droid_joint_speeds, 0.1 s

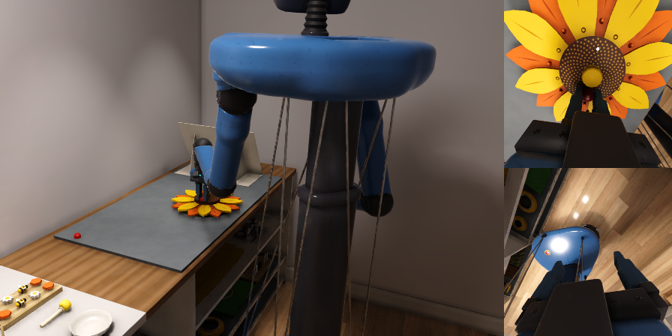R joints 0 -32 128 0 -96 0, 238 -215 768, 0 0 -100, 0 -100 0, 94. L joints -5 19 86 0 -105 -41, 545 172 813, 0 0 -100, -72 -70 0, 22. Torso joints 658. Base. Camera -1100 683 1527, 87 -39 -32, -40 -92 4

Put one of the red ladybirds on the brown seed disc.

[0.00, 0.00, 0.00, 0.00, 0.00, 0.00, 0.00, 0.00, 0.00, -0.02, 0.00, 0.02, 0.00, 0.86, 0.000, 0.000, 0.000, 0.00]
